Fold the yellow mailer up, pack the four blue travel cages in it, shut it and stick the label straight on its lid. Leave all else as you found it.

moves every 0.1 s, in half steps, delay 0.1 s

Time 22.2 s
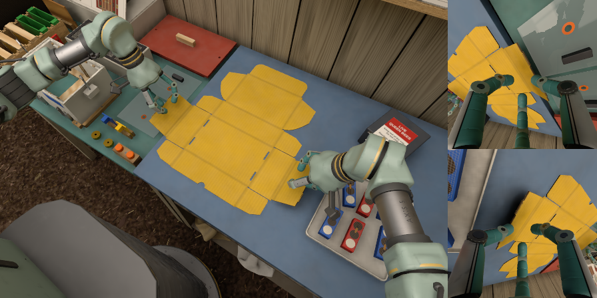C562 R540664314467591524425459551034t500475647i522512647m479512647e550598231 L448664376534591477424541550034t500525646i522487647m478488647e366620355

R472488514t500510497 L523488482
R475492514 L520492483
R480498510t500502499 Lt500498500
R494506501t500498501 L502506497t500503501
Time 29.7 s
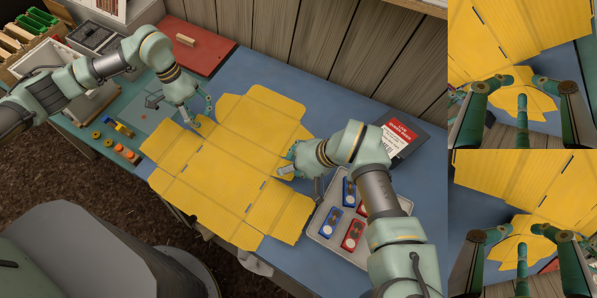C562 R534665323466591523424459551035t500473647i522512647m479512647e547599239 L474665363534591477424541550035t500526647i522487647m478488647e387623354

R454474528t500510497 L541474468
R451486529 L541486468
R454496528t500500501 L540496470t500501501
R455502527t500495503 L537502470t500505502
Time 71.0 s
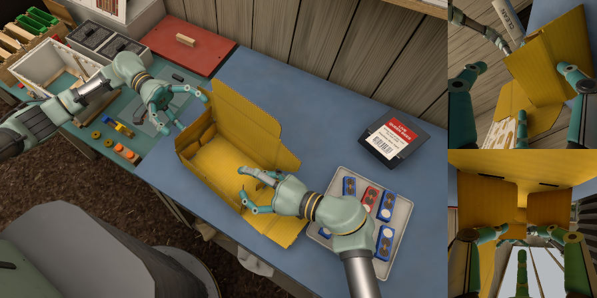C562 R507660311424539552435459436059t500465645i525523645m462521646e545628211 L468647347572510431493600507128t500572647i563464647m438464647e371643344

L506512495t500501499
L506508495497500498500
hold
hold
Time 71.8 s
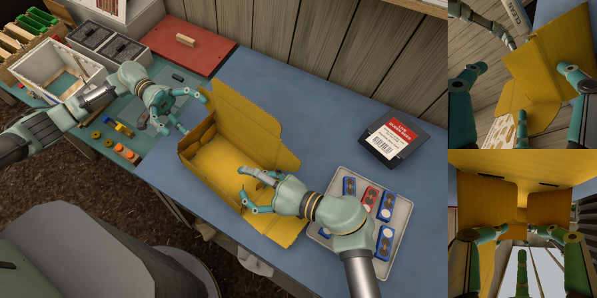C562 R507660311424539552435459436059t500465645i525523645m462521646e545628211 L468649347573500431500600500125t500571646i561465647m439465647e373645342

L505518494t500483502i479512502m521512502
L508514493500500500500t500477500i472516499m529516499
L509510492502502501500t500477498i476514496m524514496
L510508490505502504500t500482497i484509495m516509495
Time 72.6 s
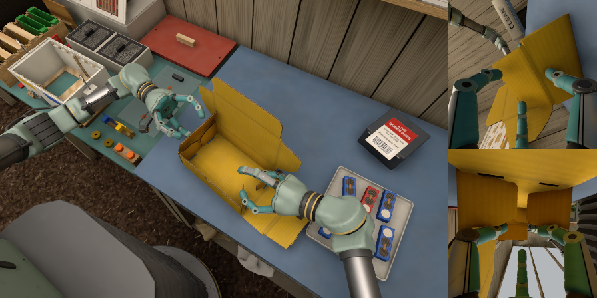C562 R507660311424539552435459436060t500464645i525524645m462521646e545627211 L470654346572510431492600507087t500554646i543475647m457475647e373646341

L519504481530500530500t500499500
L519504481532500534500t500499500i502499500
L517506483532500534500t500496500i498501500m501501500
L516508485534500535500t500491499i488507498m512507498
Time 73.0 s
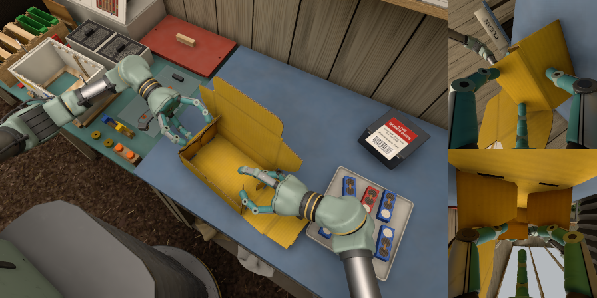C562 R507660311424539552435459436060t500464645i525524645m462521646e545627211 L472656343568534435475594523086t500552646i544475647m456474647e372641345

L515510486534500535500t500481497i475514494m525515494
L515510486535500536500t500472494i465520488m535521488
L514512488534500535500t500473493i471517488m529518488
L515512486534502535500t500481496i486509496m515510496
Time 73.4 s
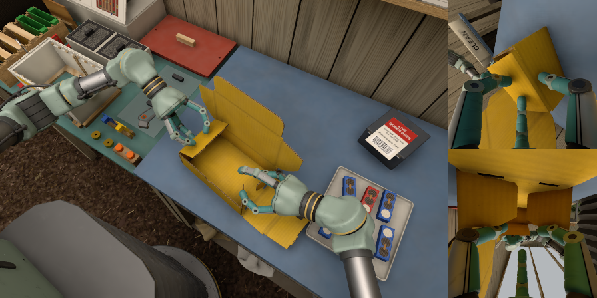C562 R507660311424539552435459436060t500464645i525524645m462521646e545627211 L474659342558560445456580541036t500536644i517489640m482489640e374634349

L518514486532502534500t500487498i498502502m502502502
L518516486532502534500t500494500i508497507m492497507
L519520487532500534500t500501501i516492508m484492508
L518522489531502533500t500506502i522489509m478490509
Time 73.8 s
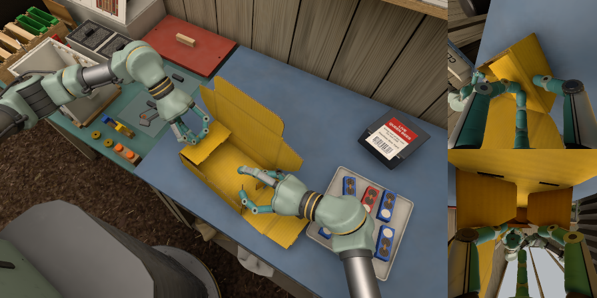C562 R507660311424540552435459436061t500463645i525524645m462521646e545627211 L475661342544580459442561555019t500529645i509493638m491492639e380625353

L516526492529502531500t500529503i511496506m490497506
L511526496527500530500t500529503i498503502m503504501
L507522500527500527500i494505499m506505499
L503516502524500525500t500506499i494505498m506505498
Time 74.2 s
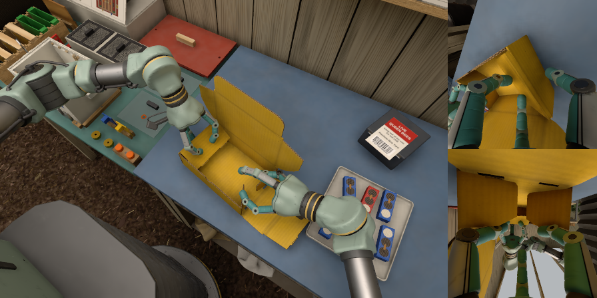C562 R507660311424539552435459436060t500464645i525524645m462521646e545627211 L477665341528592473433539564054t500556648i521487646m479487646e389619355

L501514506522500524500t500496499i493505497m506505497
L501512506519500521500t500493499i493505497m506505497
L500512507519500519500t500492500i491506497m509506497
L500508507515500516500t500493499i492506497m508506497
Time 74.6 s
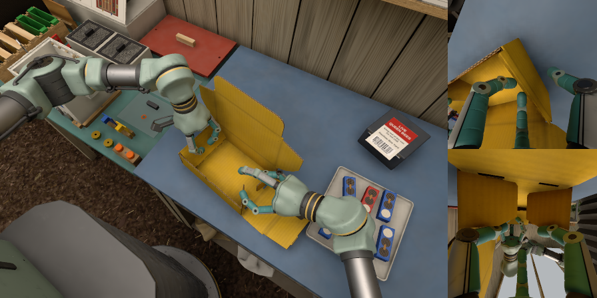C562 R507660311424539552435459436060t500464645i525524645m462521646e545627211 L477667342515598485429521568044t500554647i515490643m485490643e397613355

L497508508515500513500t500493499i490507497m510507497
L497506508512500511500t500492499i492506497m508506497
L494504508510500510500t500491499i491507496m509507496
L492504507507500508500t500491499i492507496m509507496
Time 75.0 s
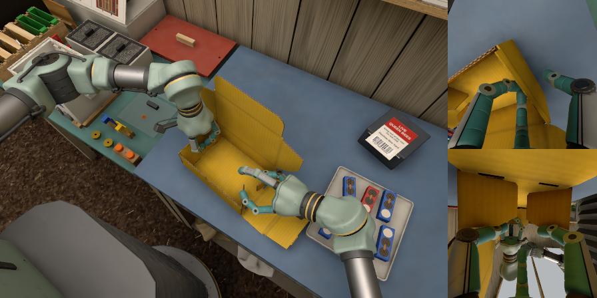C562 R507660311424539552435459436060t500464645i525524645m462521646e545627211 L477669343507600493428510569026t500545646i507494642m493494642e402610354

L491504508505500506500t500492499i489509495m511508495
L490504510504498505500t500492498i488509493m512509493
L489502512504498505500t500494499i484512493m516512493
Lt500493498i480514489m520514489
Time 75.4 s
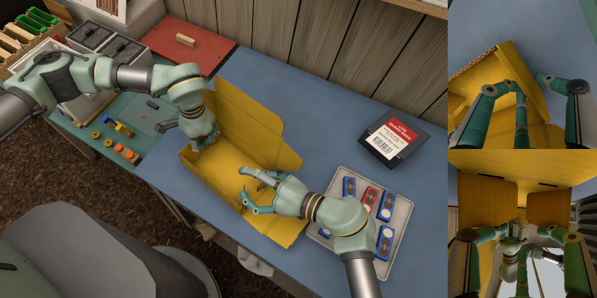C562 R508660310424539552435459436060t500464645i524523645m462521646e545627211 L476669344504600496428505569018t500534644i506494643m494494643e404609354

L490504510t500493499i479515487m521515487
Lt500492498i477516483m523516483
Lt500502503i500503501m500502501
Lt500502504
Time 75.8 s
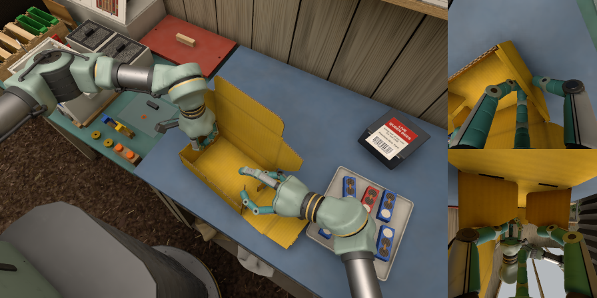C562 R508660310424539552435459436059t500464645i524522644m462521646e545627211 L476668344503600497428504569009t500526643i505498645m495498645e404608354

Lm500500501
Lt500498501
Lt500495500i498504499m502504499
Lt500494500i498504499m502504499
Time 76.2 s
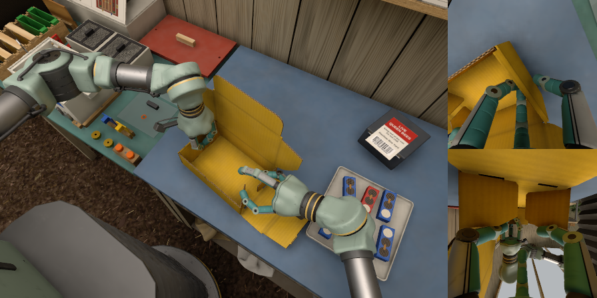C562 R507660311424539552435459436059t500464645i524523645m462521646e545627211 L476668344503600497428504569014t500528647i506494648m494494648e404608354

Lt500495500
Lt500495500
Lt500495500
Lt500495500
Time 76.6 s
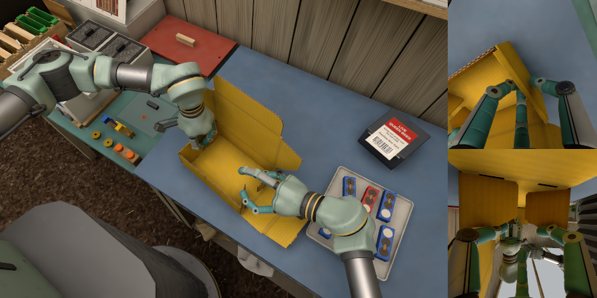C562 R507660311424539552435459436059t500464645i524523645m462521646e545627211 L476668344503600497428504569010t500522647i506494648m494494648e404608354

Lt500493497i490508493m509508493
Lt500485492i479515484m521515484
Lt500477486i470520473m530520473
Lt500477487i470520473m530520473
hold
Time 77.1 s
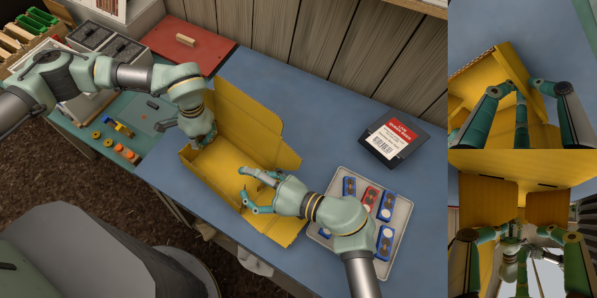C562 R507660311424539552435459436059t500464645i524523645m462521646e545627211 L476669345503600497428504569006t500519646i505495647m495495647e404608354

hold
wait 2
R497508498 L495508504
R497488498 L494512505
R497468498 L494514505
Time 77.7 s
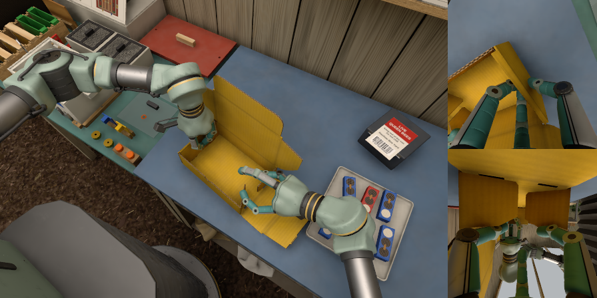C562 R507660311424539552435459436059t500464645i524522645m462521646e545627211 L476669345503600497428504569005t500518645i505495647m495495647e404608354

R495452496500498497500i512503502 L494512505
R484440491510488460500i508501501 Lt500480489m529518474
R466438485519476420500t500501500i502500500m501500500
R443446483525468392500i500499500
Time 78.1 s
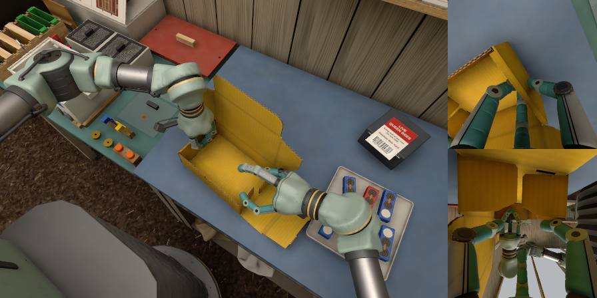C562 R507654310425542551434461435071t500456646i537522647m462521646e547623210 L475669345503600497427504569004t500517644i505496647m496496646e403608354

R424458481526466385500t500502500e524412535
R410480493528464389500t500501500
R402502508532458392500
R404522529539442400500
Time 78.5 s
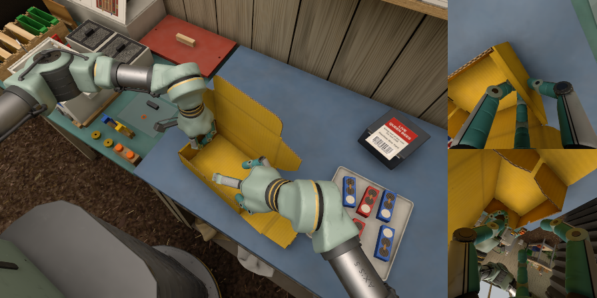C562 R497647306454575548441515421069t500458646i537521647m463521646e551608214 L475669345503600498428504569003t500517644i505496647m496496646e403608354

R408536544545424409500
R415546554545408416500
R422552559545402419500e466496604
R432550559537416433500e464498593
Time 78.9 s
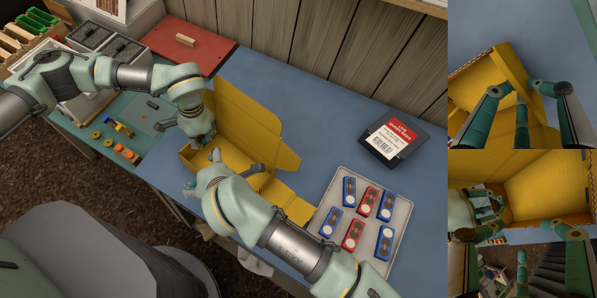C562 R482653312478580555495555417069t500458646i537521647m463521646e548605234 L475669345503600497428504569003t500517644i505496647m496496646e403608354

R442544559526440452500e462506581
R455534554515466473500e466516562
R470524550
R484516535
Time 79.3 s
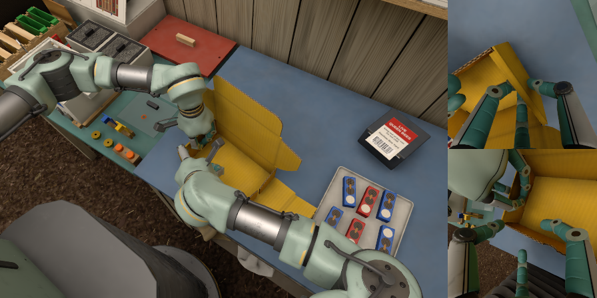C562 R471661322480577561546562437069t500458646i537521647m463521646e541605249 L475669345503600497428504569003t500517644i505496647m496496646e403608354

R495506521
hold
hold
R498498499
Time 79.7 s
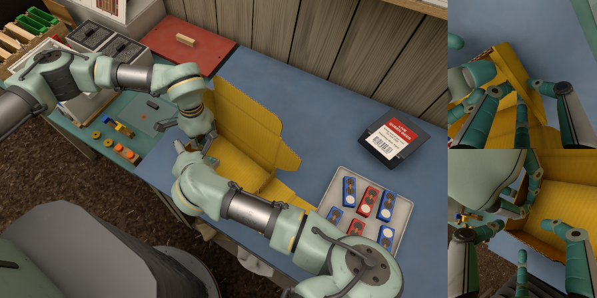C562 R470663327480576561548562438069t500458646i537521647m463521646e539607253 L475669345503600497428504569003t500517644i505496647m496496646e403608354

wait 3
R497500500
hold
hold
R499498502
hold
hold
R497506500 L495514504
R496514502500502500500 L495518504500502500500
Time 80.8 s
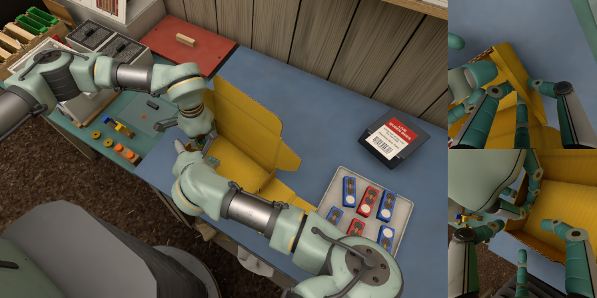C562 R470663327480576561548562438069t500458646i537521647m463521646e539607253 L475669345503600498428504569003t500517644i505496647m496496646e403608354

R496520502 L495522504
R499520502 L495526504
R500520500 L495530504
R501522498 L495534504
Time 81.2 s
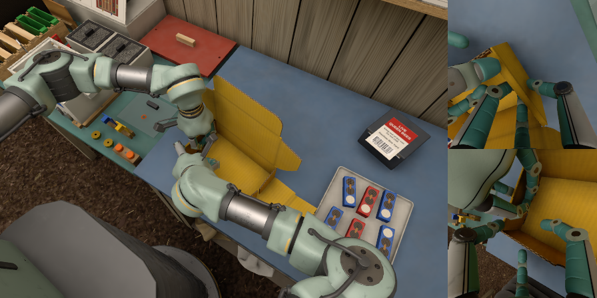C562 R469666328480576562547562438069t500458646i537521647m463521646e538610253 L475670345503600498428504569002t500516643i505497646m496497646e403609354

R502526497 L496538502t500482491
R504530498 L496540502
R504534498t500505500 L496544502
R503536500t500507501 L496546502
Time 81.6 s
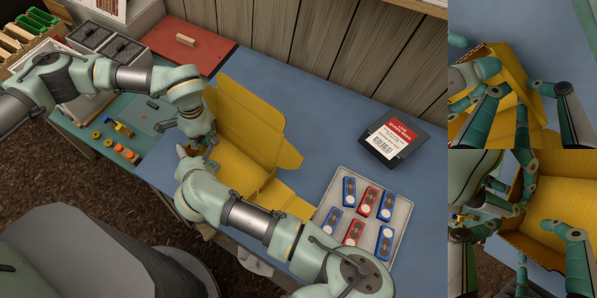C562 R470668327479575563547564440073t500452646i537521647m463521646e538612251 L475670346503600499428503569002t500515643i505497646m496497646e403609354

R501536498t500510501 L496546502
R500536500t500512500 L496544502m528517475
Rt500516500
Rt500521499
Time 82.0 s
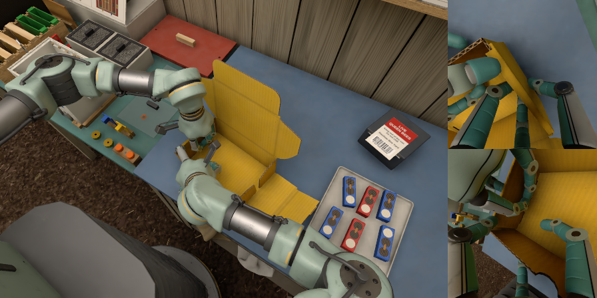C562 R470670327478573565547566441078t500445647i537521647m463521646e539615249 L475674346503600498428503569003t500517644i505497646m496497646e403611354

Rt500525498
Rt500528497
Rt500530497 Lt500479489i471516475
Rt500532496
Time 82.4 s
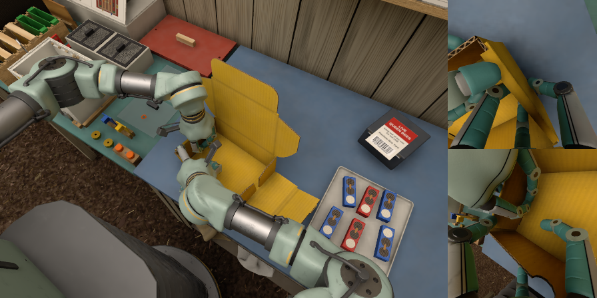C562 R470670327478573565546567442078t500445647i537521647m463521646e539616249 L475676346503600498428504569003t500518645i505498646m495498646e403612353

Rt500534495
Rt500535494 Lt500480489i472516476m528516476
R502528494488502493500t500536493 L496504499t500483491i475514480m525514480
Rt500537492 L496506499t500486493i478512484m522512484
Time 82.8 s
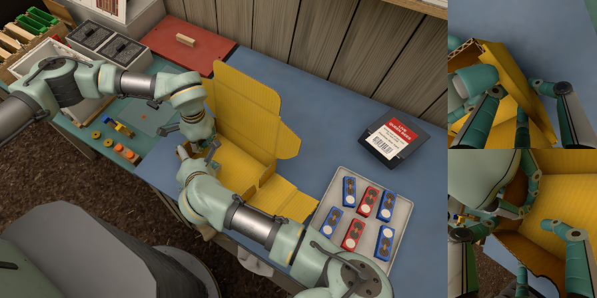C562 R470669328478572565546567442075t500449647i537521647m463521646e539616249 L475676346503600498428504570002t500517645i505498646m495498646e403612353

Rt500537491 Lt500488494i480511486m520511486
Rt500536491 L497508500t500489495i481511487m519510487
Rt500535491 Li482510487m518510487
Rt500534491 Lt500490496i482510488m518510488
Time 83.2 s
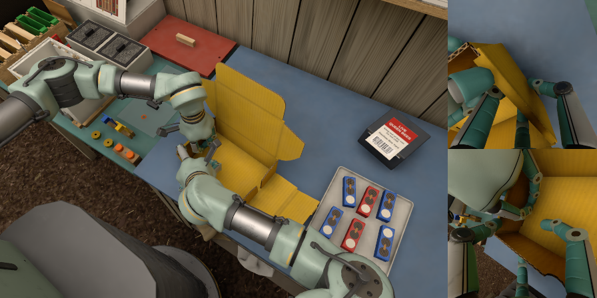C562 R470669328478572566546568443072t500454646i537521647m463521646e539615248 L475676346503600498428503569003t500517645i505497646m495498646e403612353

Rt500533491 Li483510489m517509489
Lt500491496
L494508501
Rt500531492 Li483509489m516509489
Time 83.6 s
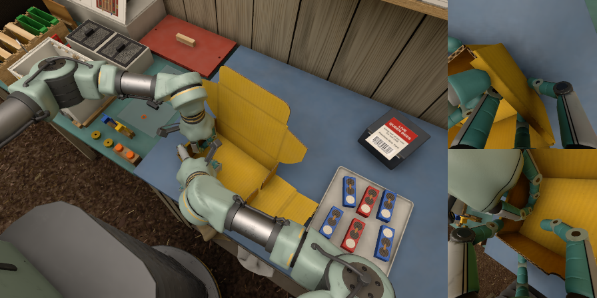C562 R470668328478571566546568443070t500456646i537521647m463521646e539615248 L475676346503600498428503569003t500517645i505497647m495497647e404612353

Li484509489
hold
R499544492t500530493
R500550490
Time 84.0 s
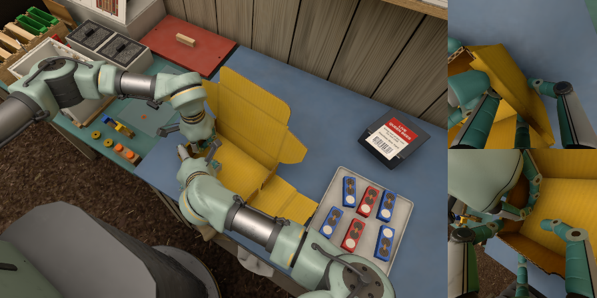C562 R470668328477571566546568443070t500457646i537521647m463521646e539615248 L475676346503600498428503570003t500517645i505497647m495497647e403612353

R500554490t500529494
R502554491
R502554491 Lt500492496
hold
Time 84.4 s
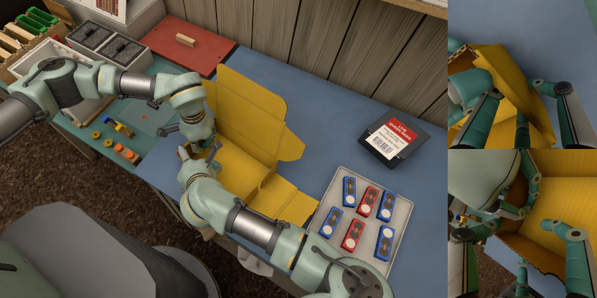C562 R470669328477570567546569444073t500453647i537521647m463521646e539617247 L475676346503600498428503569003t500518645i505497647m495497647e403612353

Rt500534492
hold
Rt500535491
Rt500536491
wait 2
Rt500537490
hold
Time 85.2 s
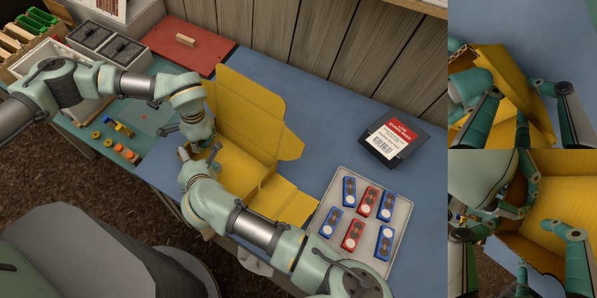C562 R470669327477570568546569444074t500451647i537521647m463521646e539617247 L475676346503600498428503570004t500518645i505497647m495498647e403612353

hold
Rt500537490
hold
Rt500537489
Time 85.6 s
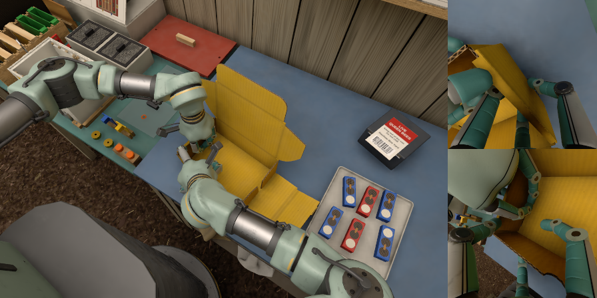C562 R470669327477570568545569444073t500452647i537521647m463521646e539617247 L475676346503600498428503569004t500518645i505497647m495498647e403613353

hold
hold
hold
R499526492e491474533 L493504502499496502500t500489496i481511487m519510487
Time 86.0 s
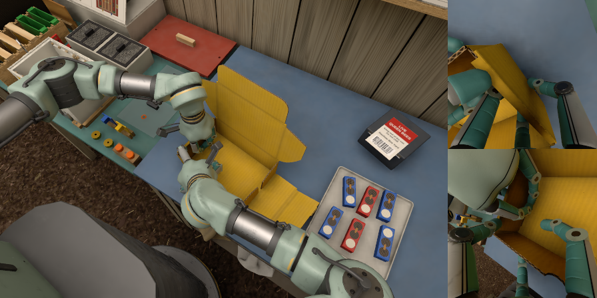C562 R470669328477570568545569444072t500453646i537521647m463521646e539617247 L475676346503600498428503570003t500518645i505497647m495498647e403613353

R499500492 L490500503497492500500t500482490i473515477m527515477
R499476492 L490496503t500480489i471517474m529516474
R499462492t500532491 L492492501t500485493i477514482m523513482
R503468490t500525492 Lt500496498i492505495m508505495
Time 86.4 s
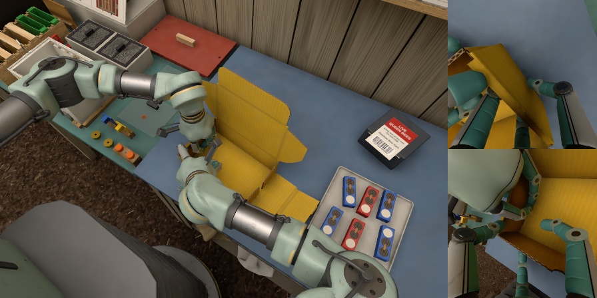C562 R470667328478573565546567441066t500463645i537521647m463521646e539613249 L475676346503600497426504567002t500516644i505497647m495497646e403612353

Rt500488505 Lt500501500i501500500m499500500
R496488495t500474509 Lt500502500i502499500m498499500
Rt500474508 Lt500503500i503498500m497498500
Rt500485503 Lt500504500i503498500m497498500
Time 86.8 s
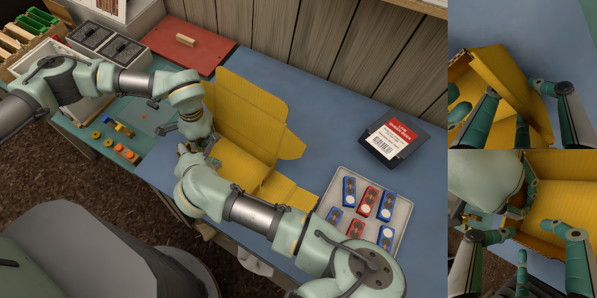C562 R471663326480576562547562438059t500473643i537521647m463521646e539607251 L474675346503600497426504567007t500519645i507496647m493496647e402612354

Lt500514501i517490500m484491500
L498498499t500514501i518490499m484491499
Lt500509501i514493499
Lt500500501m493496500
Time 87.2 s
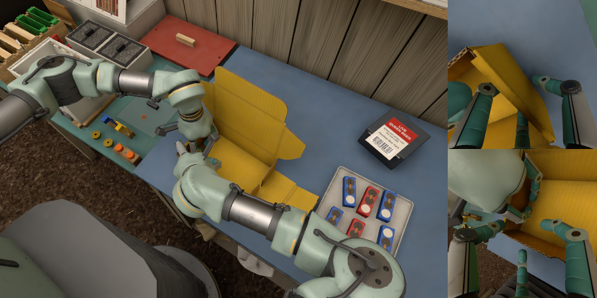C562 R470663326480577561548562438069t500459646i537521647m463521646e539607252 L474675346503600497426504567032t500531646i518489647m482490647e402612354

R501494496t500495500i503502500m497502500 Lt500495500i502499500
R511478486t500486500i511506500m489506500 L501492496t500495500
R522460474t500480500i517509500m483509500 L504486495
R534438458i514508500 L505476494
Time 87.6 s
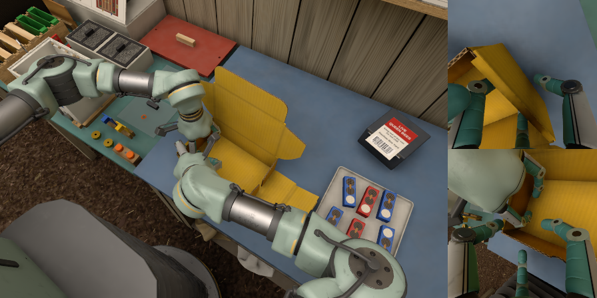C562 R471662326480577561548562438076t500454646i540523647m460523646e540607251 L474675346503600497426504567041t500530646i524486646m476486647e402612354

R542428444498506503500e541442438 L502466494
R555422432485532527500m497502500e541450418 L500450497
R566424424472562551500e544462396 L498438499
R578434418461586573500 L498434499
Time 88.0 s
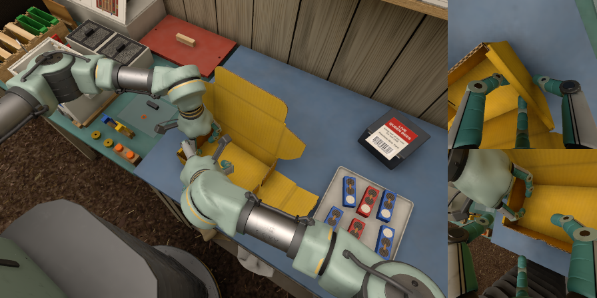C562 R478651318481577561543563435107t500438646i553531647m447530646e546598242 L475671346503600497426504567040t500528646i524486646m476486647e403609354

R586448414457594578500 L498436499
R596466414454598576500 L498440499
R602478416454600573500 L502442497t500505500i504498500m496497500
R605494421450602568500 L515444483496500495500t500512500i510494500m490494500
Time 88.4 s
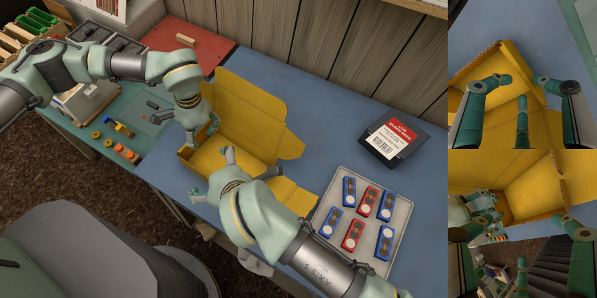C562 R493642304476581553476548416108t500438646i553531647m446531646e552596219 L475660346503600497426504567040t500528646i524486646m476486647e403602356

R607504425446604562500e501494401 L532448467491500488500
R608516431443604560500 L552456446483500480500t500507500
R607526435443602560500 L566472434475500474500
R606544441449600566500 L568506431471500469500
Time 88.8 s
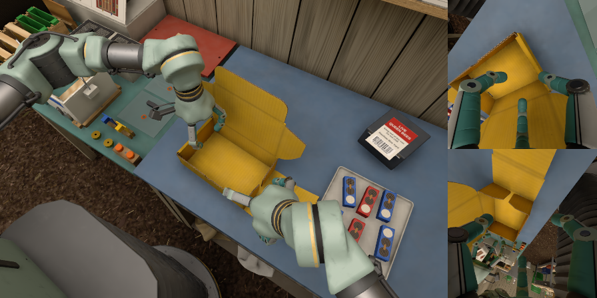C562 R511642290473586542419504441108t500438646i553531647m446531646e553596200 L480651341508599493426511567061t500540646i533481646m467481647e405599355

R600560449457598572500 L565540436469500467500
R579576467461598576500 L547572453469500467500
R552584484464598575500 L528588469471500469500
R523582499468590571500 L509586487479500477500
